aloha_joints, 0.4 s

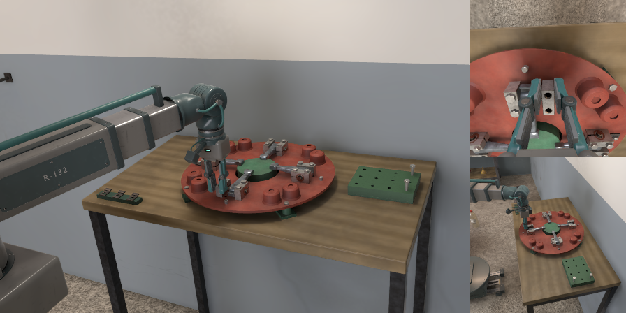R joints 21 93 63 61 0 -93 -21, 593 -212 887, 0 0 -100, 0 100 0, 18. Torso joints 597. Camera -374 -805 1468, 80 44 -41, 44 -89 -9
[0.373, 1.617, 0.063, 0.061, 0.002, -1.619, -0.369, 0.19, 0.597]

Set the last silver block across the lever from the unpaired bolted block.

[0.392, 1.617, 0.065, 0.064, 0.001, -1.617, -0.388, 0.09, 0.597]
